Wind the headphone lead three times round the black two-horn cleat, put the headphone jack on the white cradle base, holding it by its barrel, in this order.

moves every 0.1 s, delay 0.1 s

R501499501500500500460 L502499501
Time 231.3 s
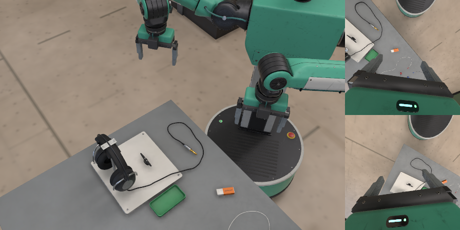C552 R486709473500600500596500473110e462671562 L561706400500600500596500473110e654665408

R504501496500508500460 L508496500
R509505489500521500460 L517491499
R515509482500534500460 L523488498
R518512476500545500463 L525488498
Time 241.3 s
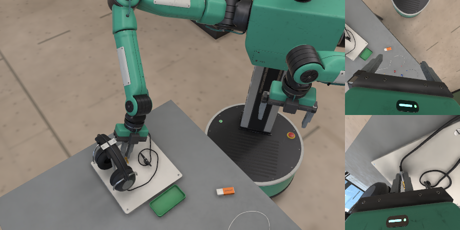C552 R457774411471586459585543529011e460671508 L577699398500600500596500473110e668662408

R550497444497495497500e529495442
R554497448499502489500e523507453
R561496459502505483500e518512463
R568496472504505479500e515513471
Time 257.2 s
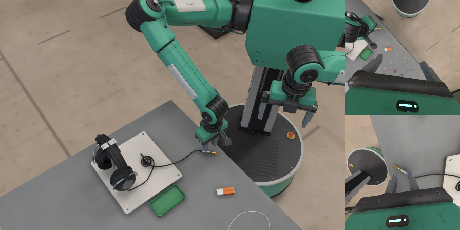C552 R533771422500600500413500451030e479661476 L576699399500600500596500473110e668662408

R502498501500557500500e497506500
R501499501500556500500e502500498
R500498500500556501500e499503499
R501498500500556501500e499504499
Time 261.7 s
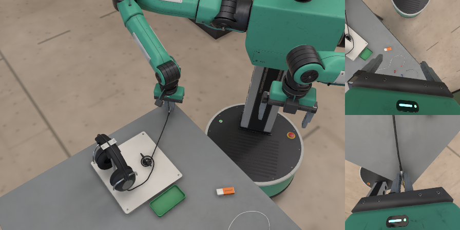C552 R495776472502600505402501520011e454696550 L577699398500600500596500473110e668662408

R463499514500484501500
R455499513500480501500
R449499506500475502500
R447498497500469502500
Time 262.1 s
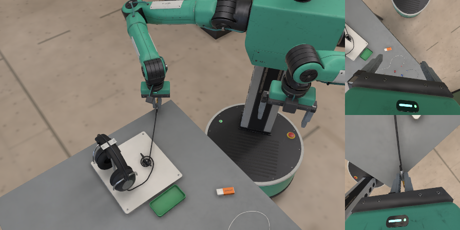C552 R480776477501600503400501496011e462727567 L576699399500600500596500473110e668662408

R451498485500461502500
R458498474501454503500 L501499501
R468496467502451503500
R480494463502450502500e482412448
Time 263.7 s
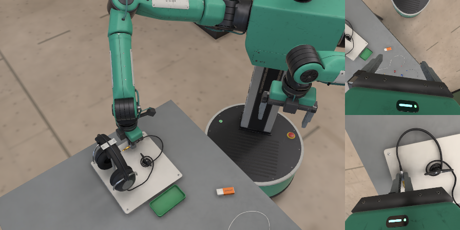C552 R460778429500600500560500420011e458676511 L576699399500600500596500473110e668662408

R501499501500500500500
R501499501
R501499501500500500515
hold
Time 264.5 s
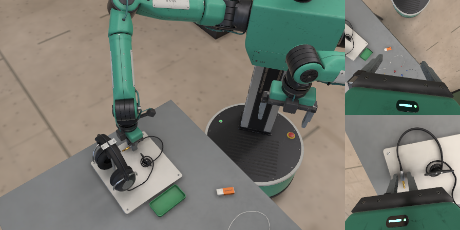C552 R460778429500600500560500420026e458676510 L576699398500600500596500473110e668662408

R504469503
R508458508
R514454515
R520458523
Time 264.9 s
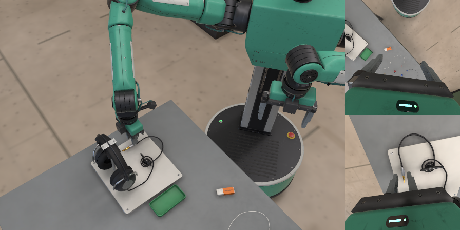C552 R462766430500600500560500420026e458672516 L576699398500600500596500473110e668662408

R522465526e497500530
R520473523
R515481517
R509491509
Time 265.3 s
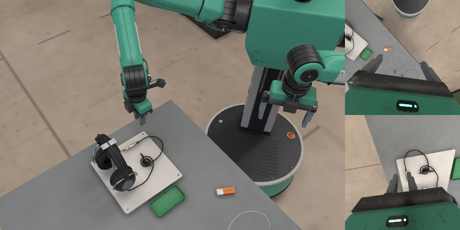C552 R470750440500600499560500420026e457671530 L577699399500600500596500473110e668662408

R504497503
hold
hold
hold
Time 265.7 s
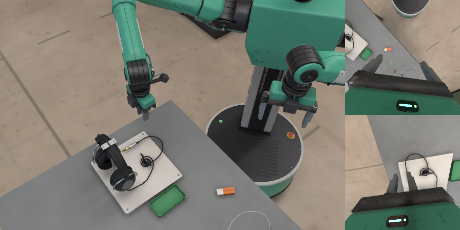C552 R472748442500600500560500420026e457671532 L576699398500600500596500473110e668662408

hold
hold
R501499501
hold
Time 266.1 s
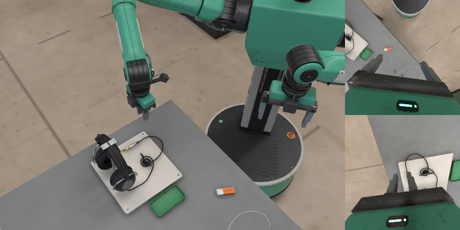C552 R472748442500600500560500420026e457671532 L576699399500600500596500473110e668662408

hold
hold
hold
hold
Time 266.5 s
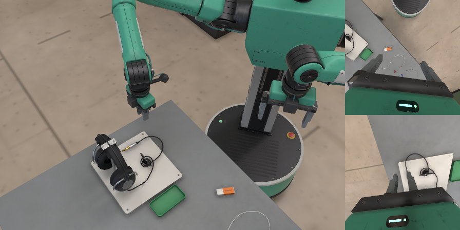C552 R472748442500600500560500420026e457671532 L576699398500600500596500473110e668662408

done
